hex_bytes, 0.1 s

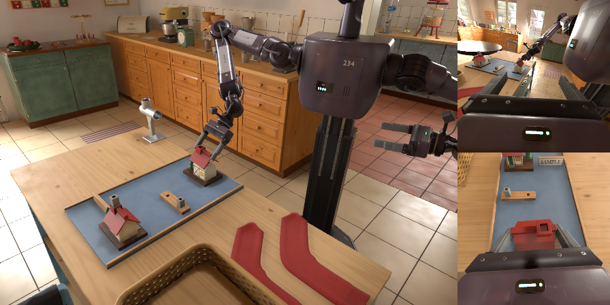R -87 582 1026, -54 70 -46, -70 -8 71, 87. L 460 394 807, -84 7 55, 54 -6 84, 110. Base. Camera 712, 0 50 87, 100 -1 0

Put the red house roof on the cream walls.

7F67FF80780080080047F800800800800800800000800800800
